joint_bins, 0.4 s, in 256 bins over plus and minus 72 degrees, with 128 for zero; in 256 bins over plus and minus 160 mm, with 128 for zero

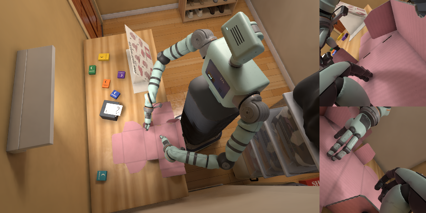R joints 35 32 -54 87 55 -31 -5, 485 -34 54, 31 19 -93, 46 83 32, 29, tips 13 11 91, 13 68 91, 5 36 62. L joints 32 35 -46 81 99 -69 -42, 419 117 13, 1 -3 -100, -4 100 -3, 81, tips 13 8 103, 18 -89 104, 4 -90 105. Torso joints 390. Base. Camera 539 344 1300, -14 -35 -93, -90 43 -2

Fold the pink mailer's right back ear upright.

133 114 128 115 122 127 130 89 128 128 128 128 128 128 128 128 128 128 128 128 128 128 128 128 255 128 128 128 128 128 128 128 128 127 128 128 128 128
